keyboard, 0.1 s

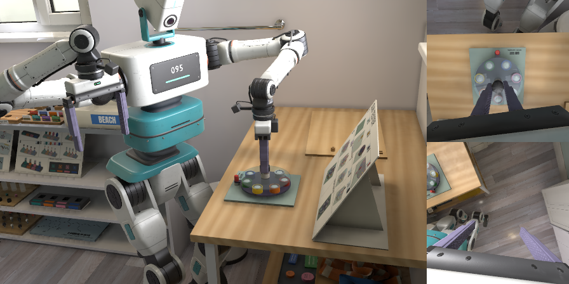R -323 444 1108, 0 100 0, -72 0 -69, 128. L 118 662 1316, 0 100 0, 15 0 99, 33. Base. Camera 748, -3 40 92, 100 7 0

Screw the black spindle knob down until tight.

L> e11 x10
